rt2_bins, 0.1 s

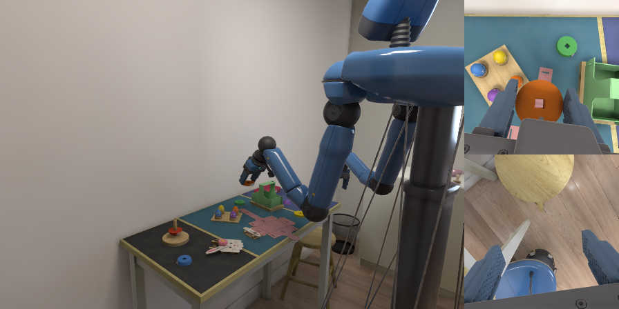R 488 -366 32, 14 -3 -99, -18 -98 1, 94. L 519 269 177, 57 2 -82, 3 -100 0, 57. Base. Camera -504 1023 554, 82 -54 -20, -55 -84 0

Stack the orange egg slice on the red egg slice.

0 128 128 128 128 128 128 0 127 146 126 129 127 132 111 128 128 128
